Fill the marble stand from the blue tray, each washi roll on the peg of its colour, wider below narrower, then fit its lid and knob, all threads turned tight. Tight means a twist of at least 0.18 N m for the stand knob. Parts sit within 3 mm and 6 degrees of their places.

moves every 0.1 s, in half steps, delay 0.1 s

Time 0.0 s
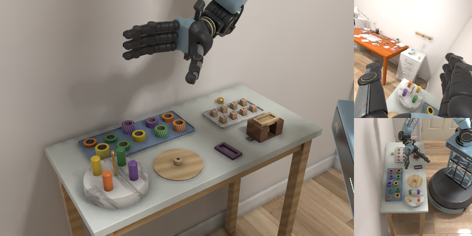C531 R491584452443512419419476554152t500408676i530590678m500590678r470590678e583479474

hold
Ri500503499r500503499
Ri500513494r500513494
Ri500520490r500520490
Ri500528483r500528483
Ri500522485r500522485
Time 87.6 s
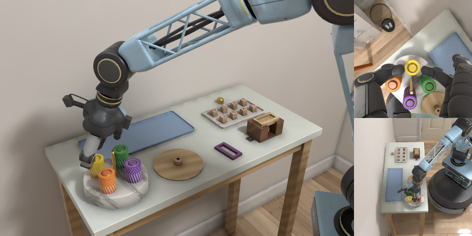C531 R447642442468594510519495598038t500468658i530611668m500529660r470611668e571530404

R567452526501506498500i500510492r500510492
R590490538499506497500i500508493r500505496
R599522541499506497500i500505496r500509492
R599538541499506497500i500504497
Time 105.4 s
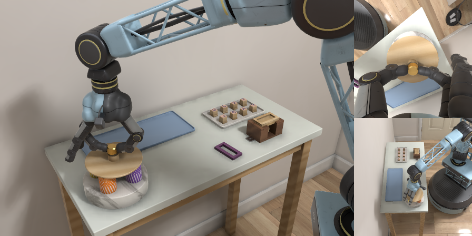C531 R459640439500600500403500523019t500478657i530601674m500520659r470595676e561535398

R500502500501578498500e495502492
R499500502500574500500
R499500502500572500500e501500506
R500502500500572500500
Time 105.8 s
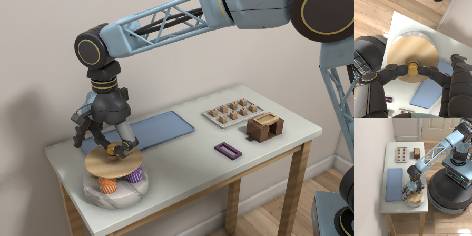C531 R459640439500600500430500571019t500477657i530601674m500520659r470595676e560535397

R501500503500572500500
R500500500500572500500e500500504
R500502500500572500500
R499500502500572500500e497500501
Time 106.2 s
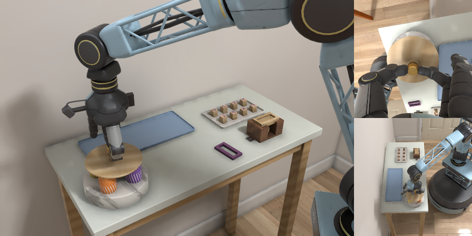C531 R459640440500600500476500597019t500477657i530601674m500519659r470595676e561535397

R500500500498572499500e498500506
R500502500498572499500
R500502500500572500500e498500499
R499500502500572500500e500498504
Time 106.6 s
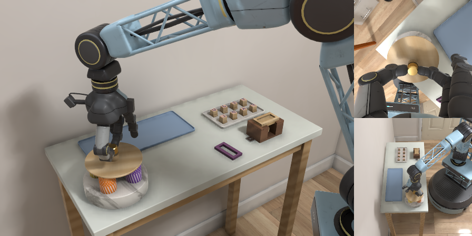C531 R459640439500600500529500596019t500477657i530601674m500520659r470595676e560535397

R499500502500572500500
R499502502500572500500e497502501
R499502502500570500500e501500506
R499500502498570499500
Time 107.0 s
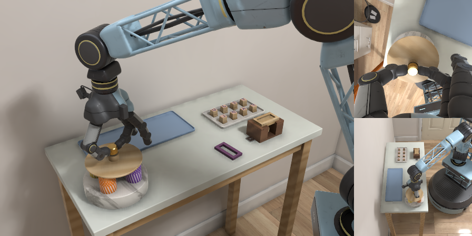C531 R459641439500600500574500568019t500477657i530601674m500519659r470595676e561535397

R499500502498572499500e495502497
R499502502500572500500e498500499
R499502502500572500500
R499500502500568500500e499502502
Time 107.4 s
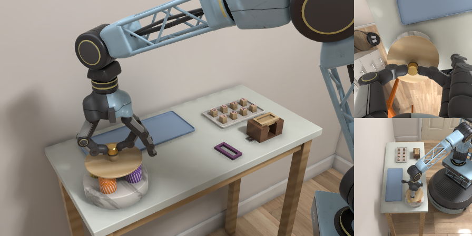C531 R459641439500600500598500521019t500477657i530601674m500519659r470595676e560535396

R499500502500562500500
R499500502500548500500e498500506
R499502502500530500500
R501500503498514499500
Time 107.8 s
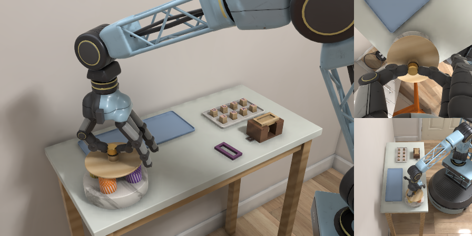C531 R459641439500600500599500485019t500477657i530601674m500520659r470595676e560535396

hold
R499502502500500500500
hold
Rt500510496m500484492
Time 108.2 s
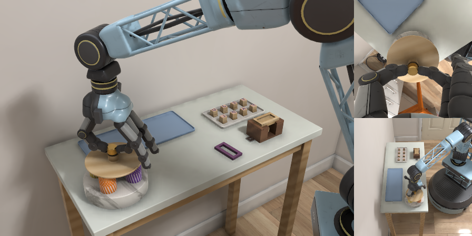C531 R459641439500600500598500483019t500477657i530601674m500520659r470595676e560535396

R501500503t500504498m500493497
R501500503500498500500t500499500m500499500
R501500503500496500500m500501500
Rt500499500
R500500500500484500500t500499500
R500500500500470500500t500498500m500501500
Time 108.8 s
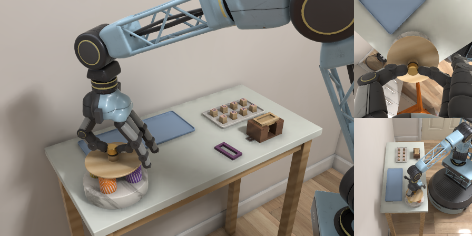C531 R459641439500600500599500485023t500475657i530601674m500522659r470595676e560535397

R500498500500446500500t500495500m500503500
R500498500499424502500m500504500
R500500500499412502500t500497500i500502499r500502499
R502500501500410500500t500499500i500512492r500515492
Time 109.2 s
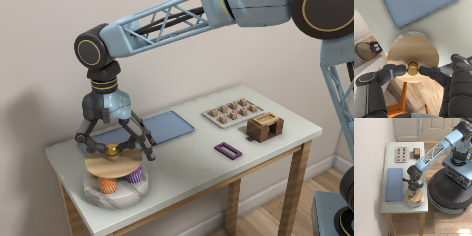C531 R459640440500600500596500530030t500471657i530601674m500525659r470595676e562534400

R500500500500410500500i500517488r500517491
R500500500500412500500i500517488m500501501r500516490
R500500500500412500500t500501501i500513490r500515489
R500500500500412500500r500513490
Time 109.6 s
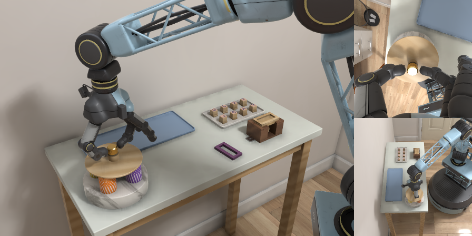C531 R459641440500600500557500582032t500471657i530619662m500526660r470612667e562534404

R502498501500414500500i500503497r500509493
R500498500500414500500i500503497r500506496
R500500500500414500500i500504496
R500500500500414500500
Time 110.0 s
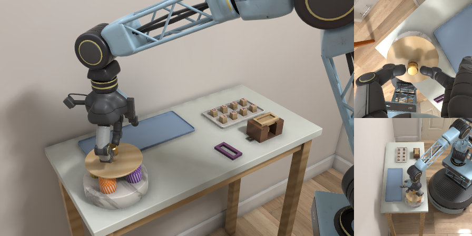C531 R459640439500600500496500600032t500472658i530621660m500526660r470624657e563533407

R500500500499414502500
R500500500499416502500i500503497
R502500501500416500500
R500500500500414500500
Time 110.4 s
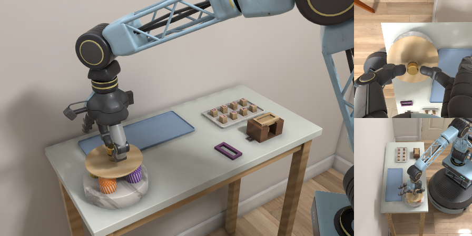C531 R459640439500600500437500578032t500472658i530621661m500526660r470625657e565533410

R500500500500414500500i500503497
R499500502500414500500
R500500500500414500500i500503497
R500500500500416500500i500503497
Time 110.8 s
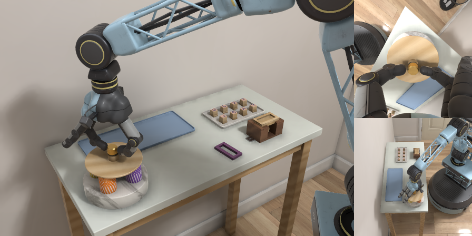C531 R458640439500600500403500525032t500472658i530619662m500526660r470625657e565533413

R500500500500416500500i500503497
R500500500500414500500i500506494
R500500500500414500500
R500500500500414500500
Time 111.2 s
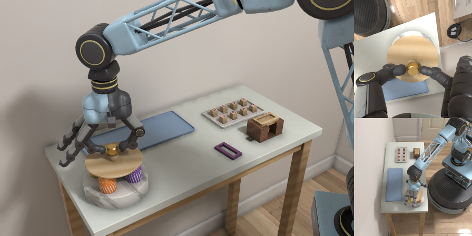C531 R459640439500600500407500462032t500472658i530618663m500526660r470625657e566533416

R500500500500414500500
R500500500500416500500
R502500501500416500500
R500500500500414500500
